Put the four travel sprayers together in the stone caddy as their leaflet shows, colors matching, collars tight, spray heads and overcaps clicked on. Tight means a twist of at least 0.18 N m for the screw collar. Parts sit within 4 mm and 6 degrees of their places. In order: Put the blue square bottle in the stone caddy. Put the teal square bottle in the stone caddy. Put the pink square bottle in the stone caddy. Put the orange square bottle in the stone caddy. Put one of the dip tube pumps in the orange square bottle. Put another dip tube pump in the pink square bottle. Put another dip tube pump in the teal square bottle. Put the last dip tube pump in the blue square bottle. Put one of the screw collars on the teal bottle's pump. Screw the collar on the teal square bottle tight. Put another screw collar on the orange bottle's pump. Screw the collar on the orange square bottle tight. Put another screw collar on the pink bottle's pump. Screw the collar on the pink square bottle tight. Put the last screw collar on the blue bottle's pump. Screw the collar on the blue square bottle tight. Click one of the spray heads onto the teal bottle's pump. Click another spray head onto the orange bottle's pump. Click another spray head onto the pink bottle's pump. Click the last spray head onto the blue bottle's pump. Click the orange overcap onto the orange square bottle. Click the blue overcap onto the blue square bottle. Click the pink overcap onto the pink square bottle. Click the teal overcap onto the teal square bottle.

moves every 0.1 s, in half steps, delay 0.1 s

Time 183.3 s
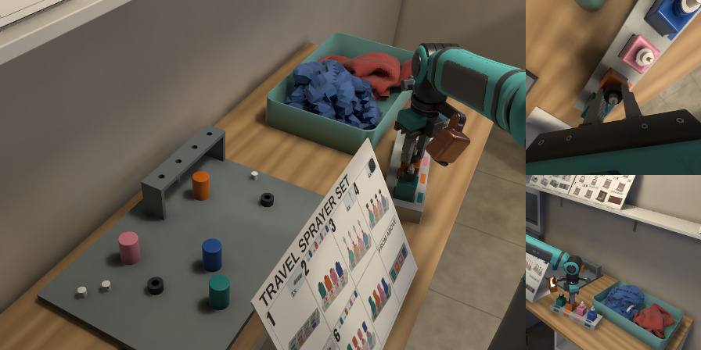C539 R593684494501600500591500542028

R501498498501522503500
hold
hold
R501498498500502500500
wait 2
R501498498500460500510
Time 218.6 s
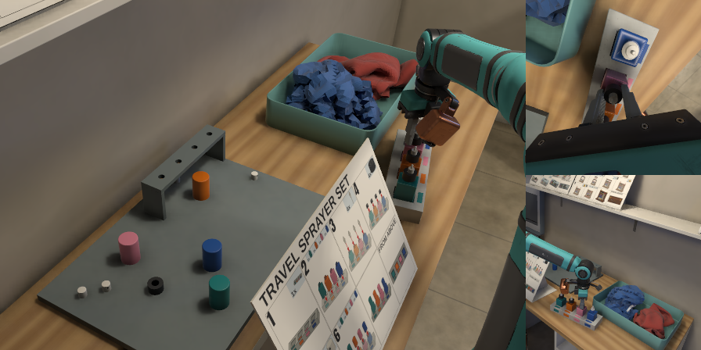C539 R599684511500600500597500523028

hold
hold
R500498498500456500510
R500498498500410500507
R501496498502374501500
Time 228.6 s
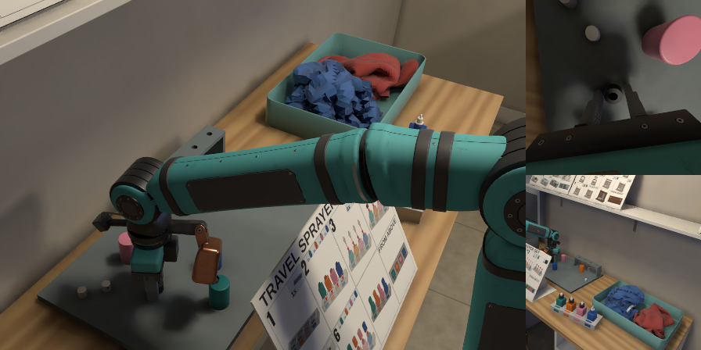C539 R461701412500600500502500600028

hold
hold
R502498500500500500493
R502498500500500500504
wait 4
R502472500
R504442502
R516406510502498500500
R533390525500496500500
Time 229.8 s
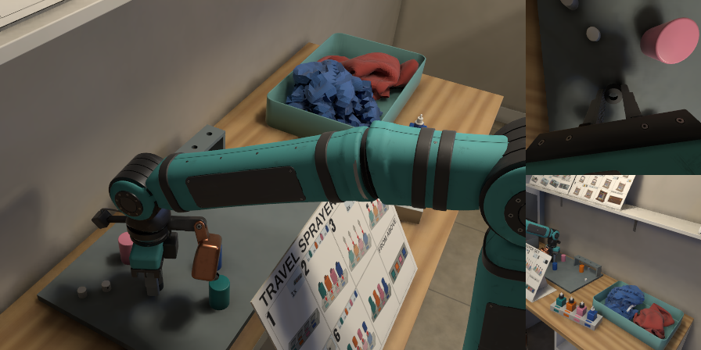C539 R461698412500600499502501600028

R567406551500490500500
R595432577500484500500
R620460595500480500500
R627474600502478500500
R630482602502476500500
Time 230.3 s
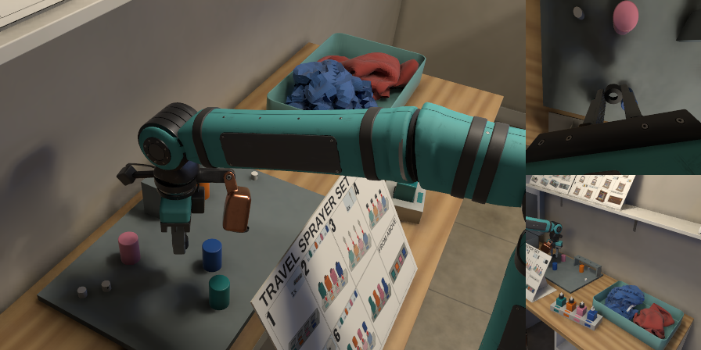C539 R474681423500600499494501600028

R631484603502474500500
R632486602502472498500
R630486602502470498500
R631486602502470498500
R632486603501468498500
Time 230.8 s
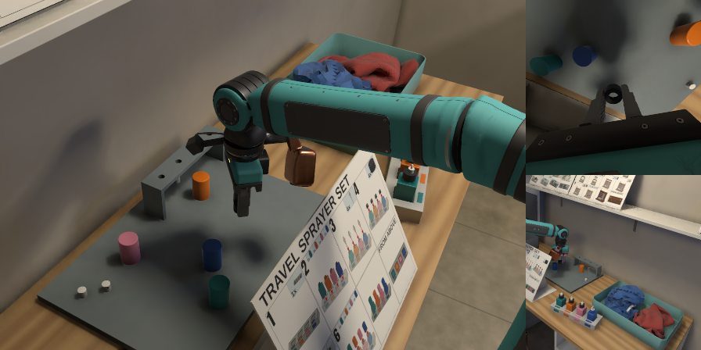C539 R501677444499600499475501597028

R631486604501468498500
R631486603501466498500
R630484603503466499500
R631484602503466499500
R631484603503466499500
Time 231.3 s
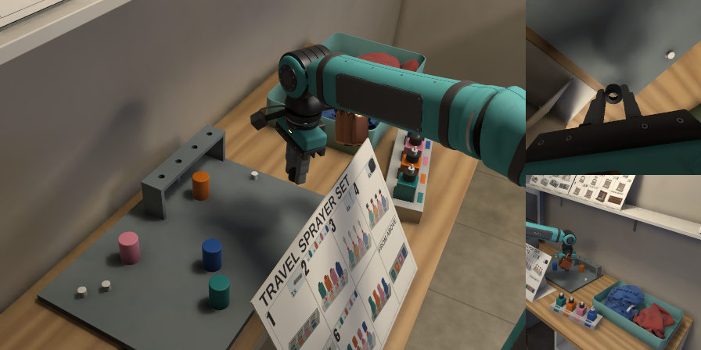C539 R528675465499600499453501588028

R629486604501468498500
R630486605502468497500
R630486603502468497500
R631486602501468498500
R632486602501470499500
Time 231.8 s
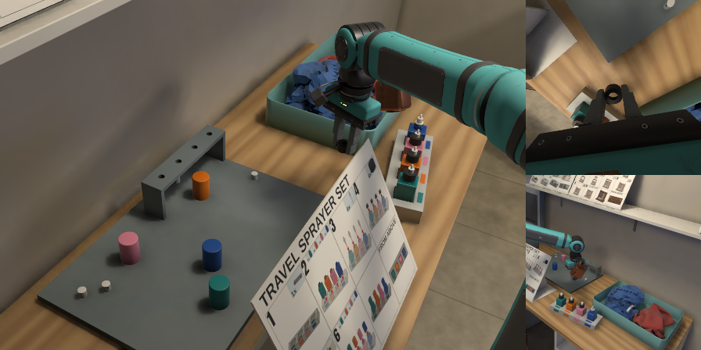C539 R554671487500600499434500575028

R631484604501470499500
R631484603501472499500
R629484603502474499500
R627486601502476499500
R620486594502480499500
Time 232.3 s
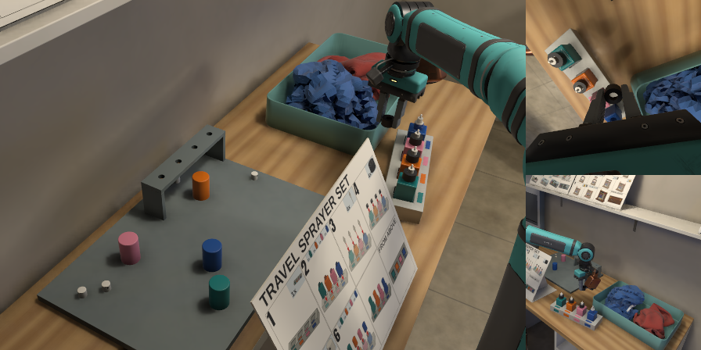C539 R581668508499600499419500559028

R608488584502484499500
R585490567502488499500
R563492551501492497500
R538494529
hold
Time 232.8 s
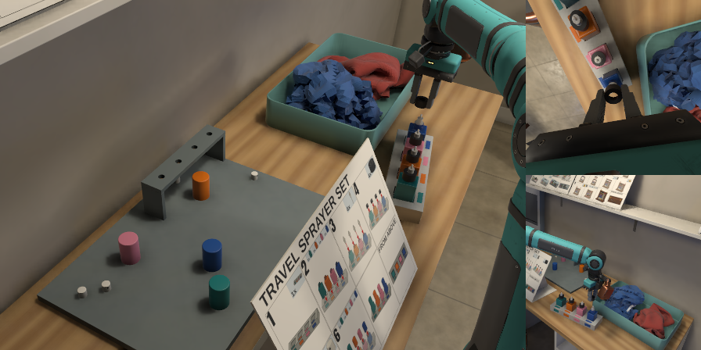C539 R602666525500600499413500550028

hold
hold
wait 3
R499498494
hold
hold
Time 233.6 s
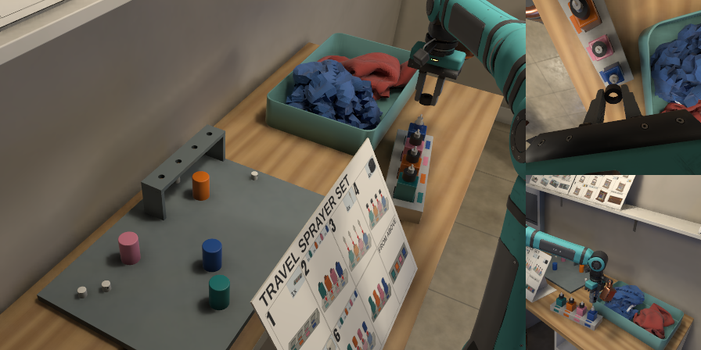C539 R604666527501600499413501549028

hold
hold
R499518498
R500538500
R500554500
R500554500
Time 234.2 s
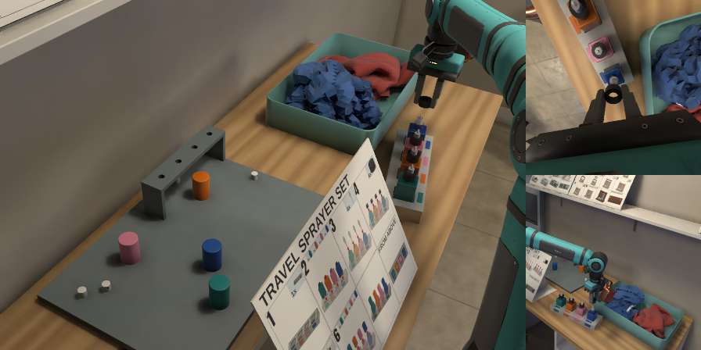C539 R604669527501600499413501549028

R501546497
R501538497
R501526497
R501518497
hold
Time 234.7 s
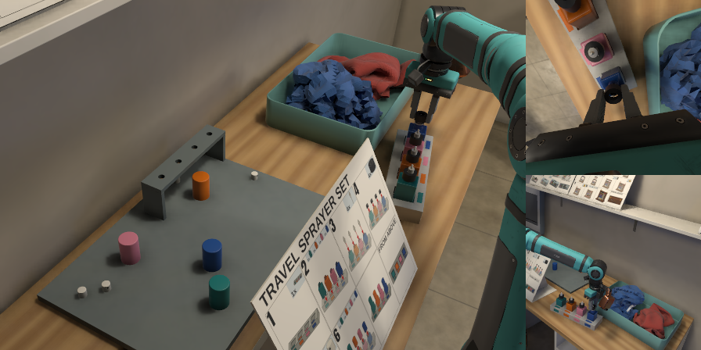C539 R604679527501600499413501549028

R501502497
hold
R502498499
hold
hold
hold
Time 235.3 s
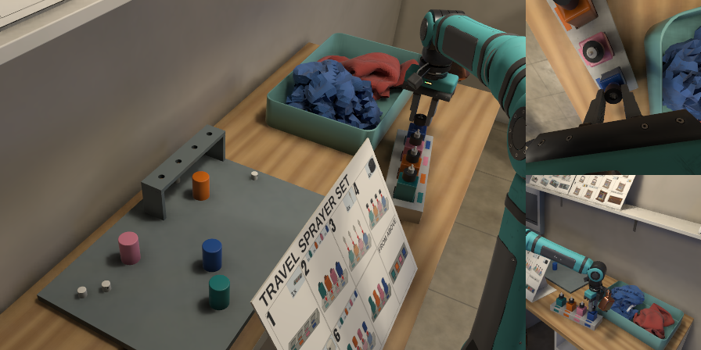C539 R604680527501600499413501549028

R500498496501502502500
R498500497497516506500
R498502497493532508500
R501502497488546500500
R501500497485550488500
R500496497496552478500
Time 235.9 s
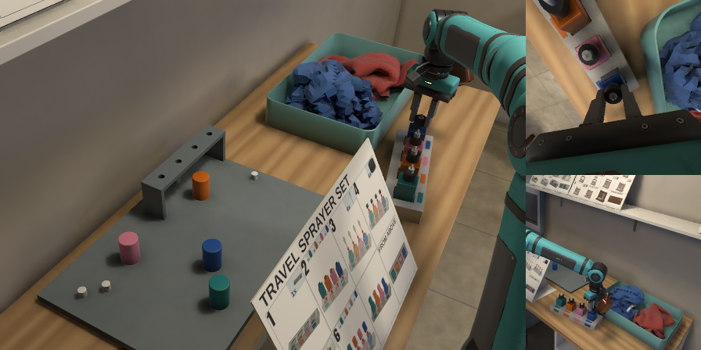C539 R604681527497600496421500561028

R503496497510552475500
R503496497524552487500
R503498497529552503500
R499496497518552519500
R498498499505552528500
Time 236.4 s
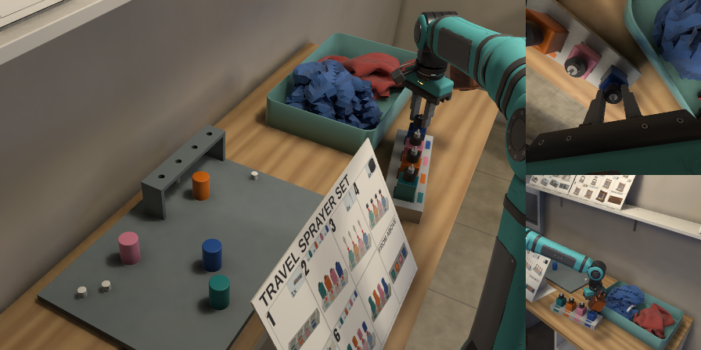C539 R604681527506600503449500586028

R498498499487552525500
R497498497475552516500
R497498497477552499500
R499498496485552486500
R501498494497556483500
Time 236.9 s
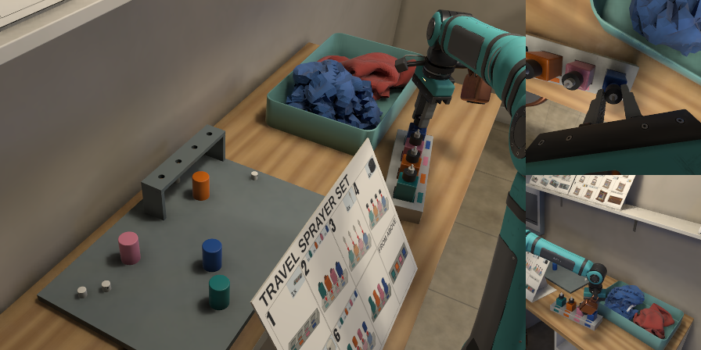C539 R604681527494600497485502599027

R503498494505560490500
R502500496506566496500
R502500496504568498500
R502500498500552498500
hold
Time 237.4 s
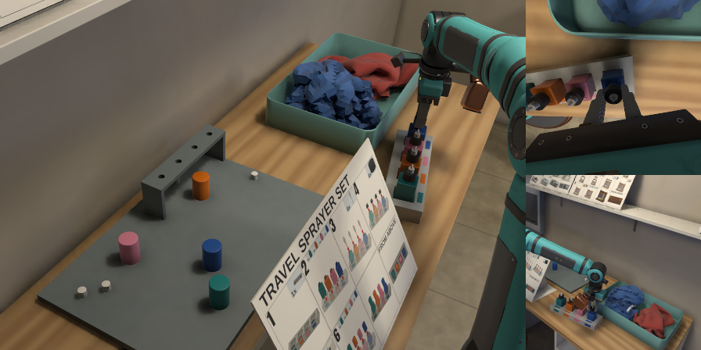C539 R604681527499600499529501596027

hold
hold
hold
R501500497502534499500
R503502497502570499500
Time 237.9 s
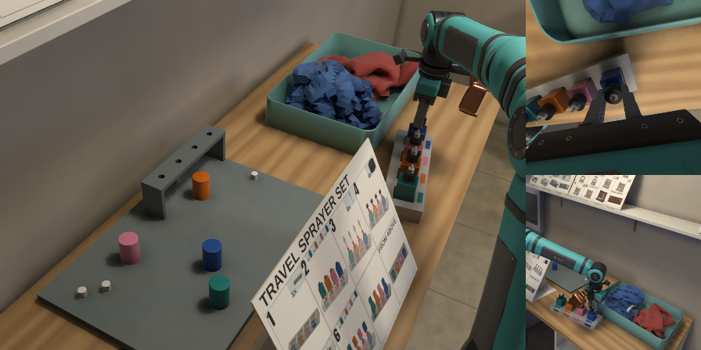C539 R604681527499600499541501591027

R503502496501598497500
R502502496499608498500
R502502496499610499500
R501502496500604500500
R502502497500574500500
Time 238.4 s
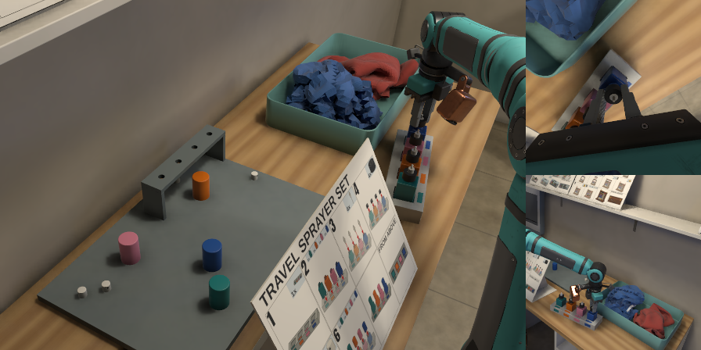C539 R604681527499600500587501549027

R501502496500540500500
hold
hold
hold
hold
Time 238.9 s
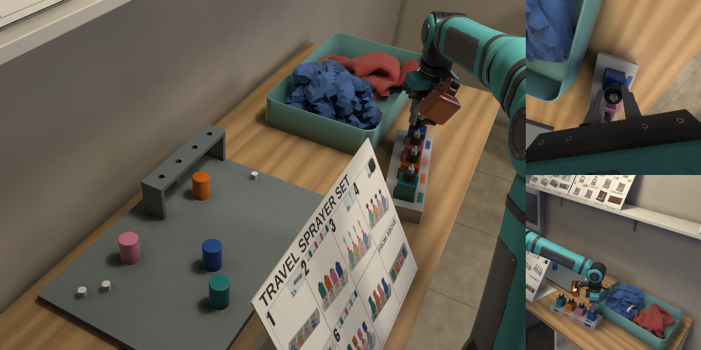C539 R604681527499600500598501518027

R501502496500454498510
R501502496500408498507
R501500496500374498500
R500496496500362500500
R499496497500360500500
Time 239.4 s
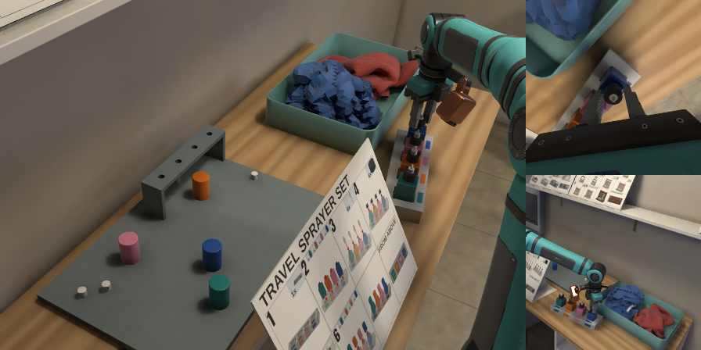C539 R604682527500600500578500563034

R500496497500360500500
R501496497500360500500
R501496497502360499500
R500496498502358500500
R500498498502358500500
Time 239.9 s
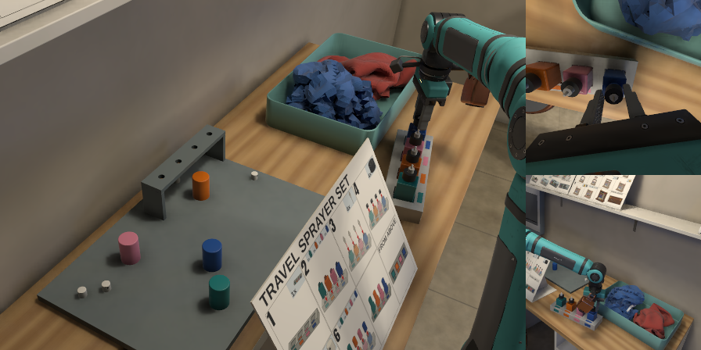C539 R604682527500600500487500599034

R500498498500360500500
R501498498500360500500
R500496497502360501500
R500496497501360501500
R500496496501360502500
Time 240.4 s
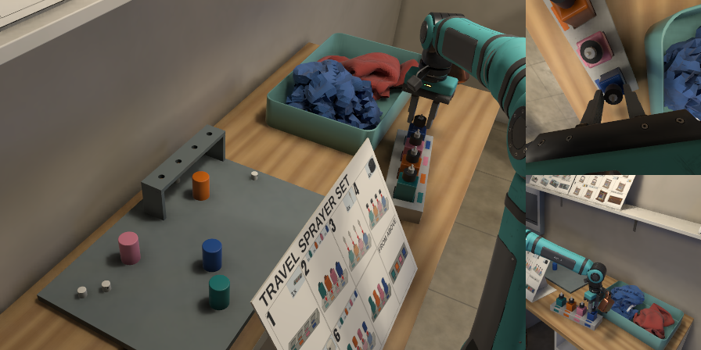C539 R604682527500600499409500541034

R501498497500360500500
R500498498502358500500
R500498498502358500500
R501496496501360502500
R502496496499360502500
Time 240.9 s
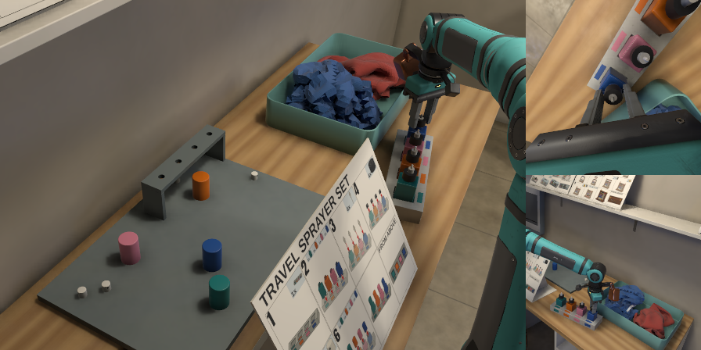C539 R604682527500600500418500443034

R500496497500360500500
R499498498500360500500
R499498498500360500500
R501498498500360500500
R502496498500360500500
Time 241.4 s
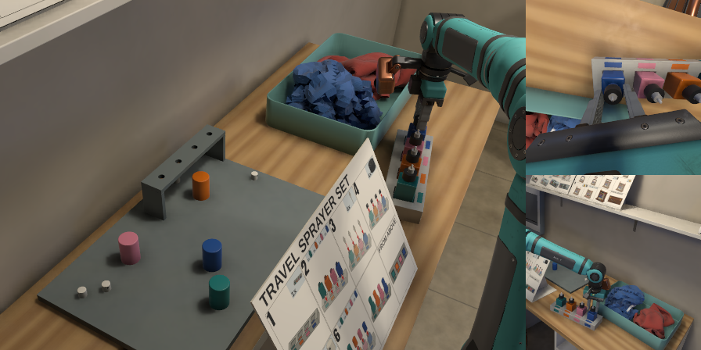C539 R604682527500600500504500400034

R501496496500358500500
R499496497500358500500
R499498497500360500500
R500498497500380500500
R501498497500422500500
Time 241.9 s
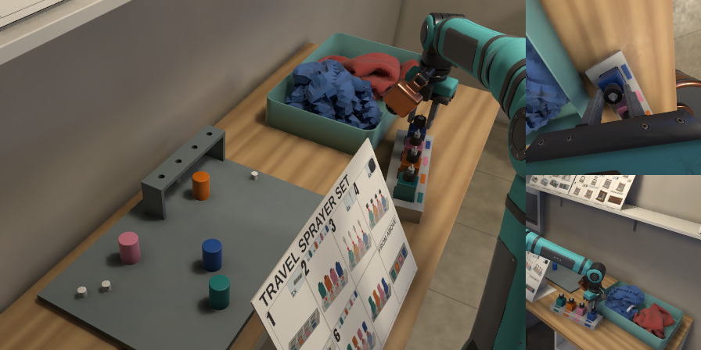C539 R604682527500600500587500451034

R501496497500484500488
R499498498500552500500
R499498498498604501500
R501498497498630501500
R501498497500640500493
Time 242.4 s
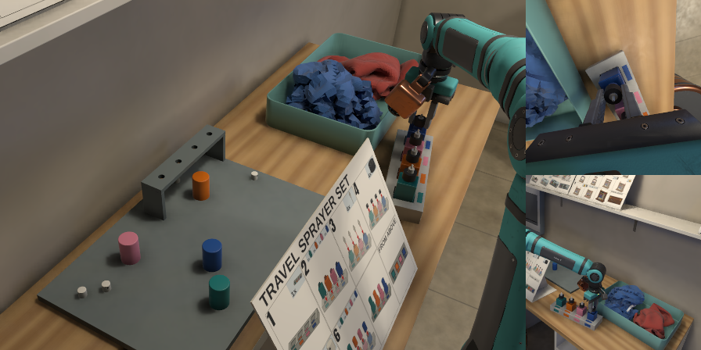C539 R604682527500600500580500440028

R502498496500640500504
R502498497500640500500
R502498496500640500500
R501498496498642498500
R500498496498642498500
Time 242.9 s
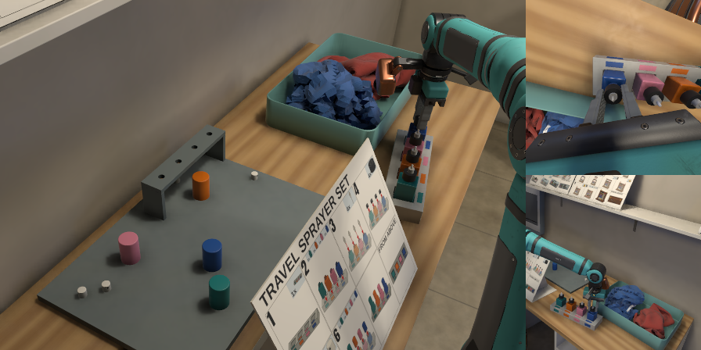C539 R604682527499600500492500400028

R502498498500640498500
R501498497500640500500
R501498497500640500500
R500498497500640500500
R499498497499640497500
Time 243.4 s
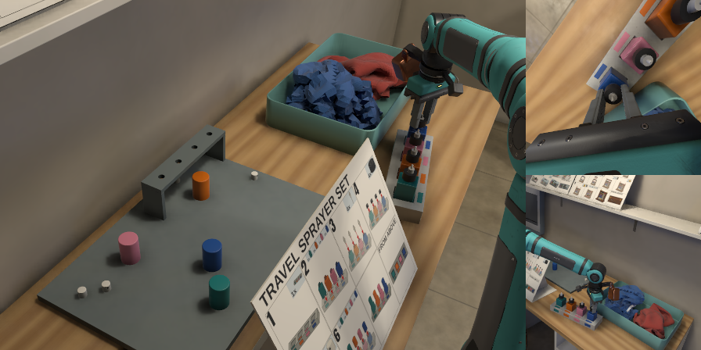C539 R604682527499600500411499455028

R500498496499642497500
R501498496500642498500
R500498496500642500500
R501498498500640500500
R501498497499640498500
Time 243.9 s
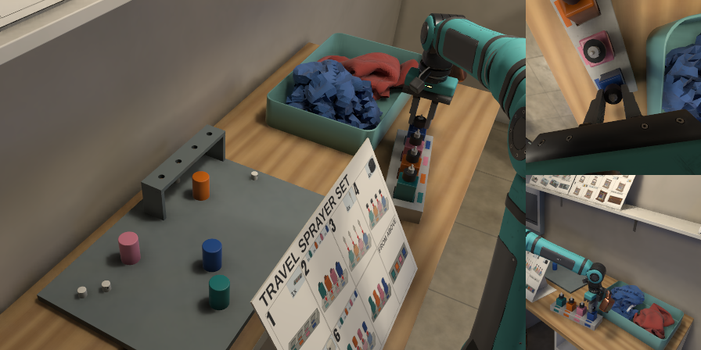C539 R604682527499600500415499553028

R500498497499640498500
R500498497498640499500
R502498497498640499500
R501498496498640499500
R500498496498642500500
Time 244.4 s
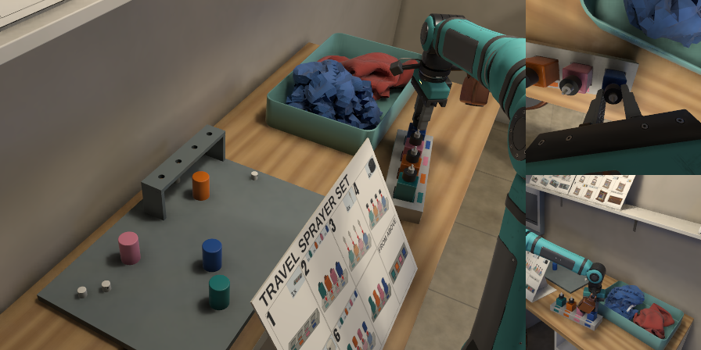C539 R604683527500600501500499600028

R500498498498642500500
R499498498498642501500
R501498497498640501500
R500498497500638500500
R500498497500604500500
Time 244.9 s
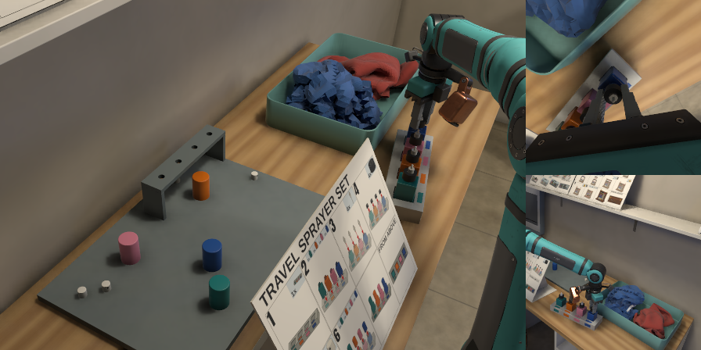C539 R604683527500600500585500552028

R499498497500560500500
hold
hold
hold
hold
R500496498500456500510
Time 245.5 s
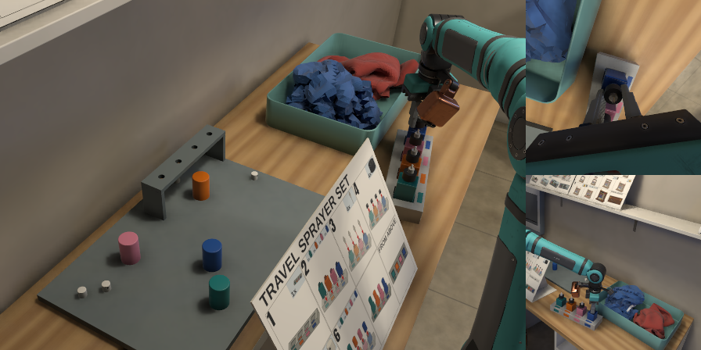C539 R604683527500600500598500519028

R500496498500410500507
R500496498500374500500
R502496496500362500500
R501498496500360500500
R500498497500360500500
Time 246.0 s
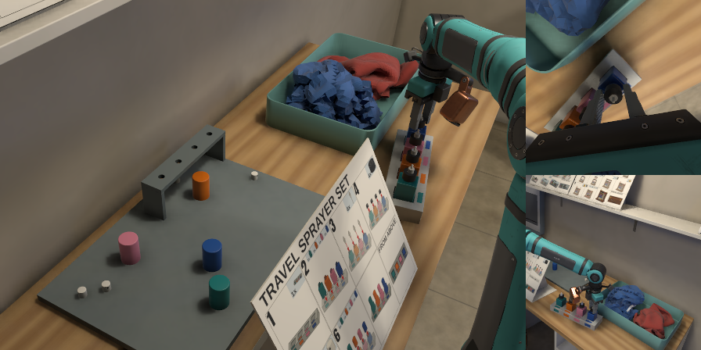C539 R604683527500600500571500570035

R501498497501360502500
R499496498501358502500
R502496498502358500500
R500496498502360500500
R500496498502360500500
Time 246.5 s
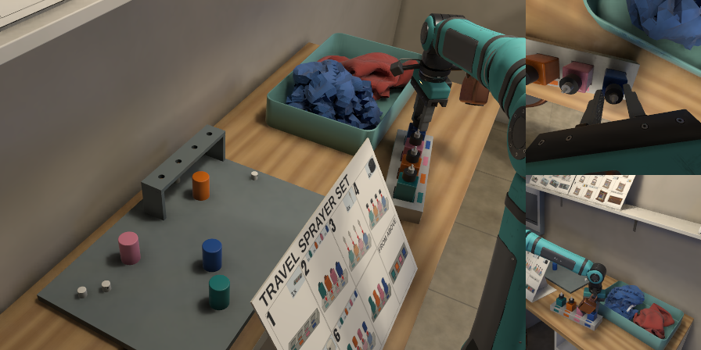C539 R604683527499600499477500597035

R499496497502360501500
R500498497502360501500
R500498497500360500500
R501498497500360500500
R501496497502358499500
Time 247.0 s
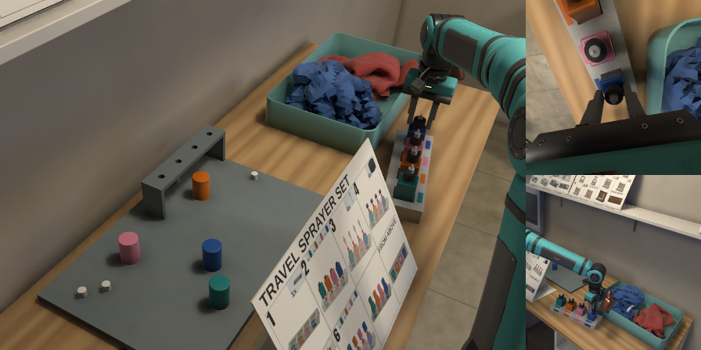C539 R604683527500600500405500532035

R500496498502358502500
R500496496502360502500
R501498498500360500500
R501498498500360500500
R500498497500360500500
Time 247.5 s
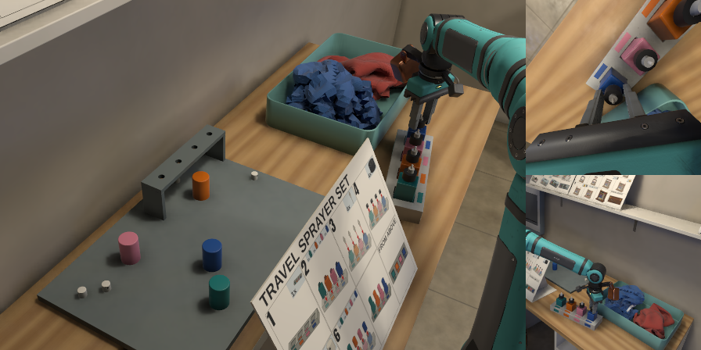C539 R604683527500600500423500436035

R500496497500360500500
R501496497500360500500
R501496498501358502500
R500498498500358502500
R500498498500360500500
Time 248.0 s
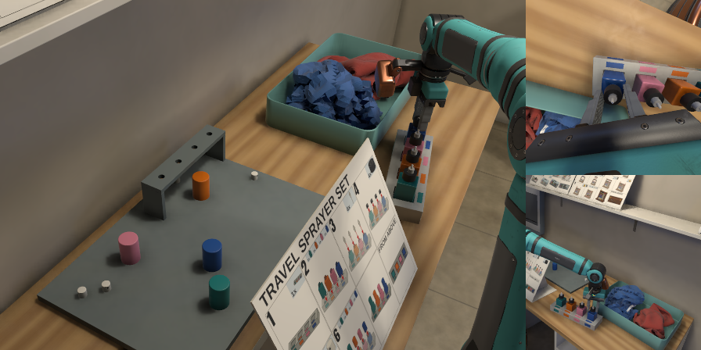C539 R604683527500600500515500401035

R499498497500360500500
R499496497500360500500
R500496497500380500500
R500496497500422500500
R501498497500484500488
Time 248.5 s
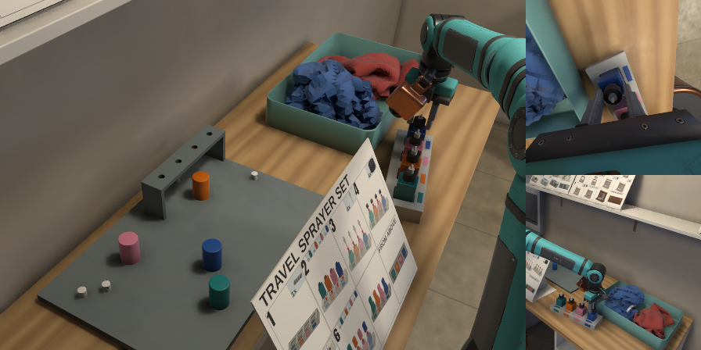C539 R604683527499600500591501459035

R501498497500552500500
R501498498500602500500
R501498497499630498500
R501498497499640498500
R500498497500642500493
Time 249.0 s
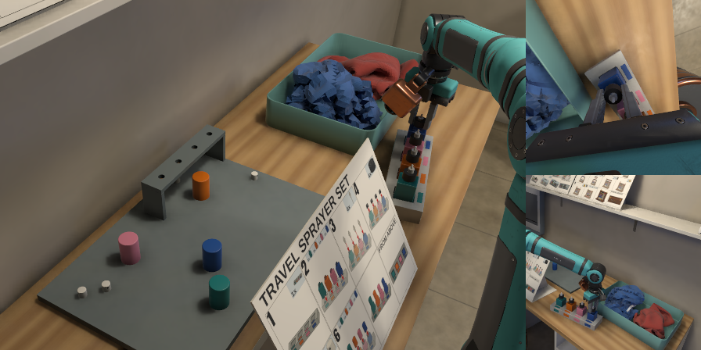C539 R604683527500600500574500433028

R501498498500642500500
R502498496500640500504
R501498496500640500500
R500498496500640498500
R502498498500640498500
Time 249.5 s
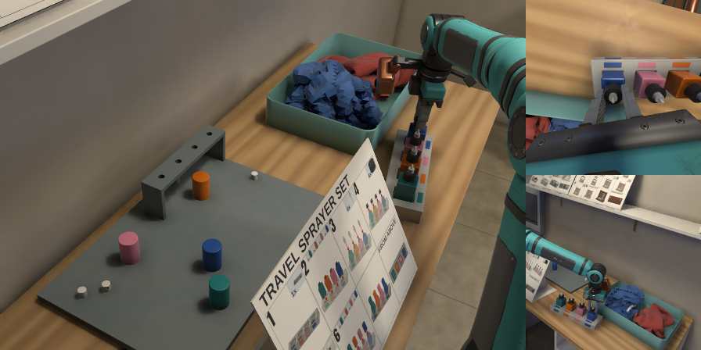C539 R604683527499600500482499402028

R501498497499640498500
R501498497500642500500
R500498497501642499500
R500498496501642498500
R501498496499640497500
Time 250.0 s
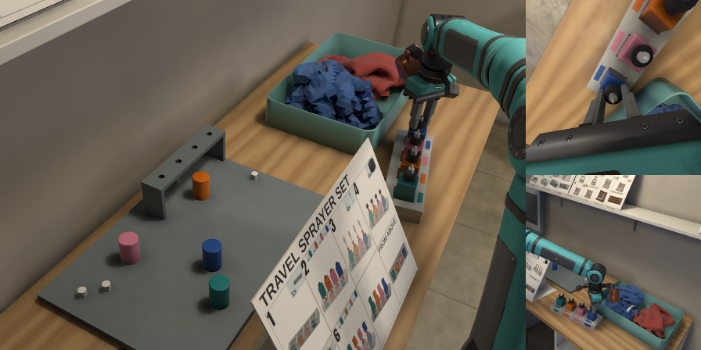C539 R604683527499600500406499465028

R501498496498640500500
R500498498498640498500
R501498498500640498500
R501498497499640498500
R500498497499642498500
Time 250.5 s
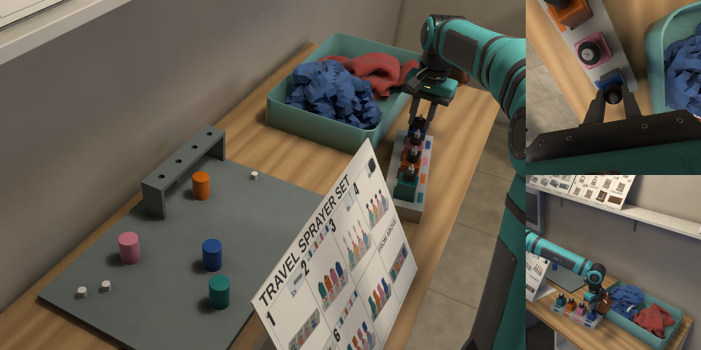C539 R604683527499600500421499561028

R500498497498642499500
R501498498498642499500
R501498496498640499500
R500498496498640500500
R500498496498640500500
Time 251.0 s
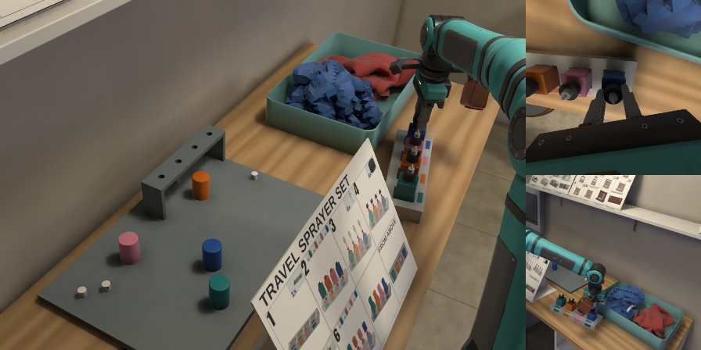C539 R604683527500600500511500599028

R501498497498640501500
R501498497498640501500
R500498497498638501500
R500498497500604500500
R499498497500560500500
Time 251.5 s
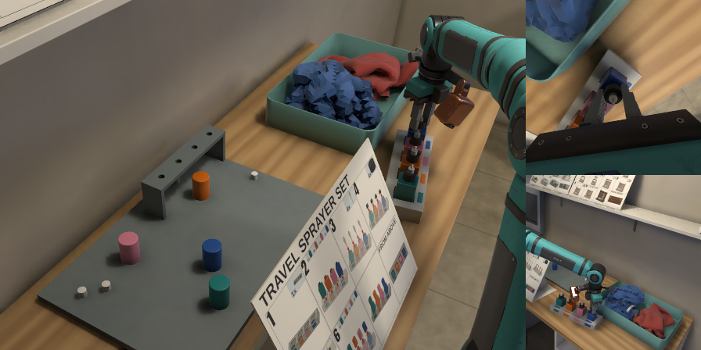C539 R604683527500600500590500544028

hold
hold
hold
hold
R500498498500456500510
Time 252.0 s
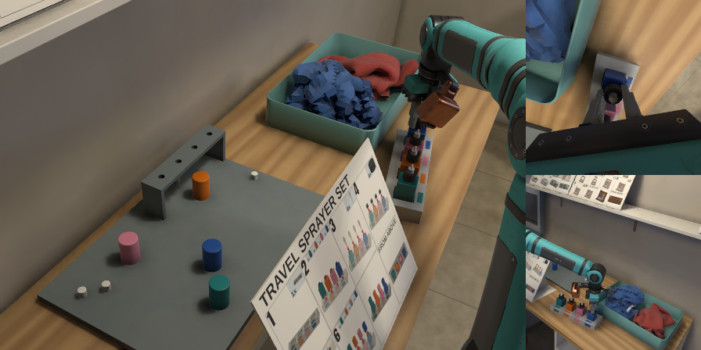C539 R604683527500600500598500519028

R500496498500410500507
R500496498500374500500
R502496496500362500500
R501496496500360500500
R500498497500360500500
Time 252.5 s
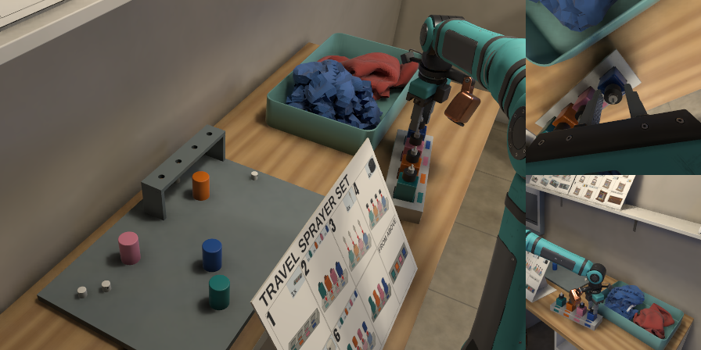C539 R604683527500600500563500578036

R499498498500360500500
R499498498500360500500
R500496498502360500500
R500496496502360500500
R501496496502360500500
